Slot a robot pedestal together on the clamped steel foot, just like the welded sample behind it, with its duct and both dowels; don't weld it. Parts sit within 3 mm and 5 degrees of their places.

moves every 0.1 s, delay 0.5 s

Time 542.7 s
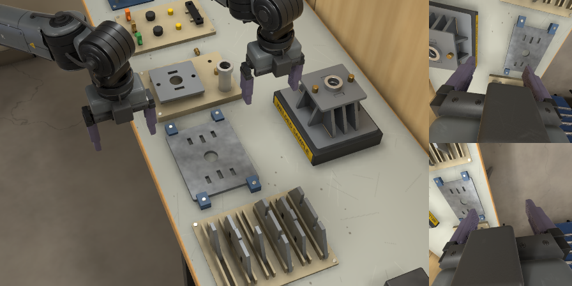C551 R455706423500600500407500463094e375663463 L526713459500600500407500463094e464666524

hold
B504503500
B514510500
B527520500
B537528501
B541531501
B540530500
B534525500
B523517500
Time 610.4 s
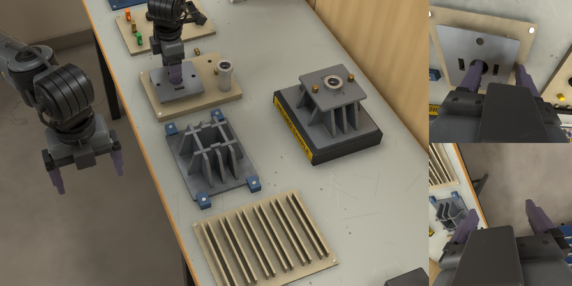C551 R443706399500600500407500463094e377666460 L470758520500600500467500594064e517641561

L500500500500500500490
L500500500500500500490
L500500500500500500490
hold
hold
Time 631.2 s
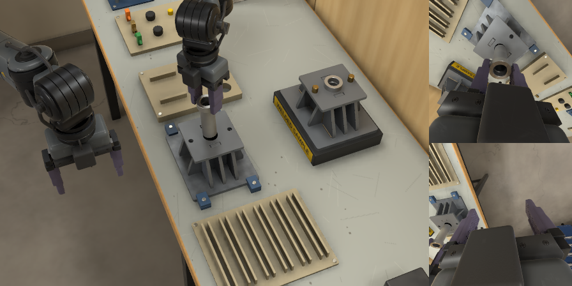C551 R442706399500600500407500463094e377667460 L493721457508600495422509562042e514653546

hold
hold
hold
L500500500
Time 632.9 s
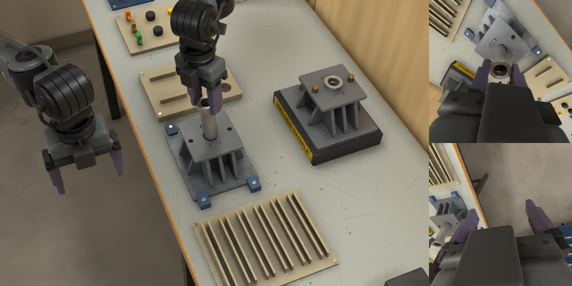C551 R443706399500600500407500463094e377667460 L493722458510599494422511562042e517653545

hold
L499499500
L499500500
hold
L500501499500500501500
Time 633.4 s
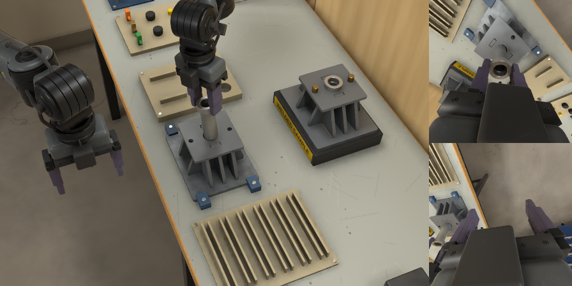C551 R443706399500600500407500463094e377667460 L493723458509599494422511562042e516653546

L501502499501500502500
L501502498502500503500
L502502498502500503500
hold
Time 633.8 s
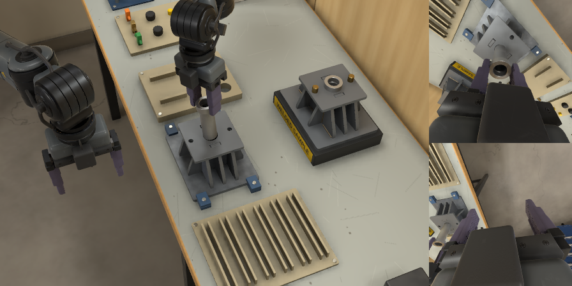C551 R443706399500600500407500463094e377667460 L493723458509599494423511562042e517653546

L500500500501500501500
hold
hold
L502504499502500501500
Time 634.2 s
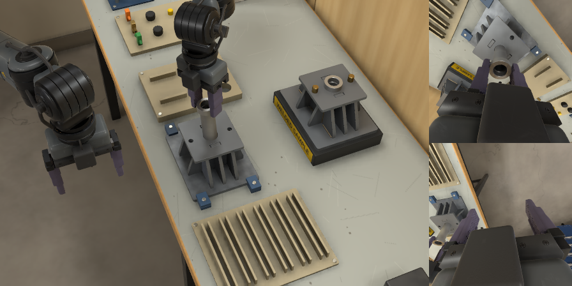C551 R443706399500600500407500463094e377667460 L493724457506600496422507562042e506655547

L503511497505499504500
L502518498
L501523500
L502526501500500500500
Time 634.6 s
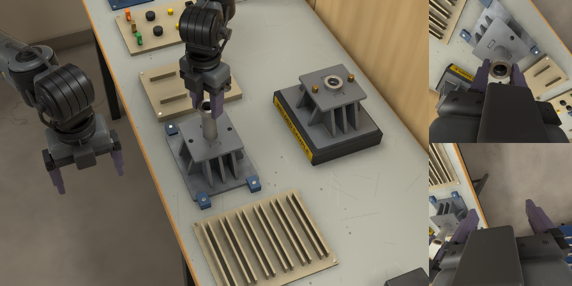C551 R443706399500600500407500463094e377667460 L494724457505600497422506563042e504655547

L500525500
L501518500
L500512500
L500507500
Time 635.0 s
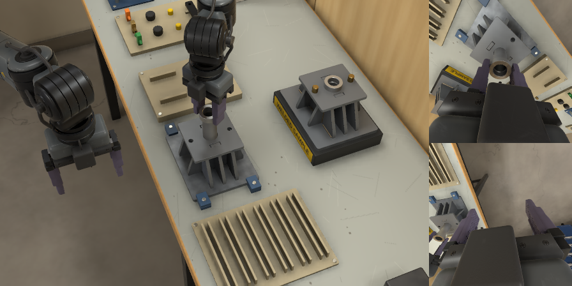C551 R443706399500600500407500463094e377667460 L495732456501600501422500562042e497657544

L500504500
L500503500
L500503500
L500504500
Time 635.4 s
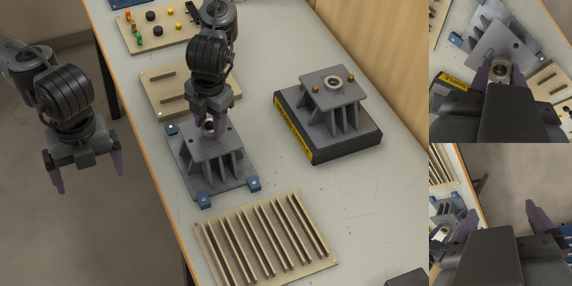C551 R443706399500600500407500463094e377667460 L495740456501600501422500562042e500658541

L500506500
hold
L500506501
hold
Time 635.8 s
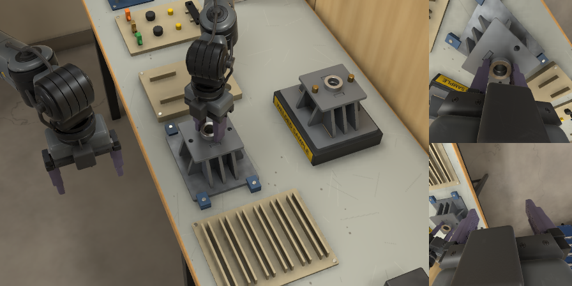C551 R443706399500600500407500463094e377667460 L495742456501600501422500562042e501658541

hold
L500504501
L500501501
L500500501
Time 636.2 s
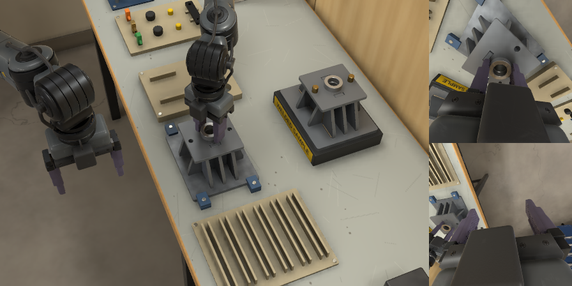C551 R443706399500600500407500463094e377667460 L495742456501600501422500562042e501659540

L500498501
hold
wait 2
L500498500500500501500
hold
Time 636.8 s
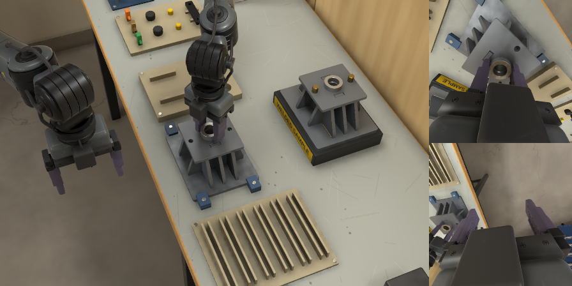C551 R443706399500600500407500463094e377667460 L495742456501600501422500562042e501658541

hold
hold
L500500500500500501500
hold
hold
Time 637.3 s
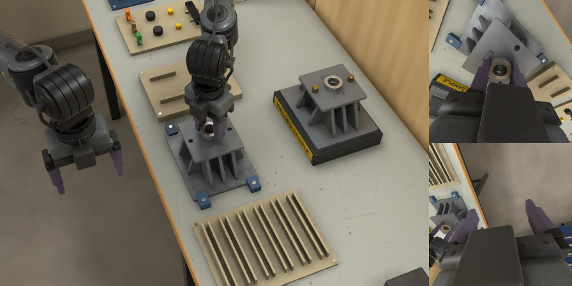C551 R443706399500600500407500463094e377667460 L495742456500600501422500562042e500658541

hold
hold
L501500500
hold
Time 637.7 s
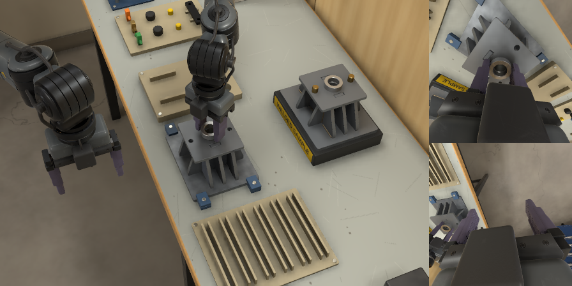C551 R443706399500600500407500463094e377667460 L495742456499600501422499562042e498658541

L500500500
L500501500
hold
L501502500
L500503500
